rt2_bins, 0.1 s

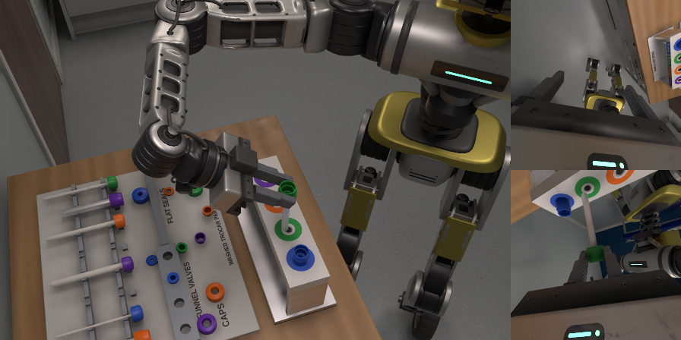R 390 -217 252, -36 77 -53, -91 -42 0, 29. L 307 149 382, 0 0 -100, 0 -100 0, 110. Base. Camera 848 -81 910, -57 -23 -79, -37 93 0

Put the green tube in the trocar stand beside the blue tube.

0 126 129 126 128 128 128 255 128 128 128 128 128 128 0 128 128 128
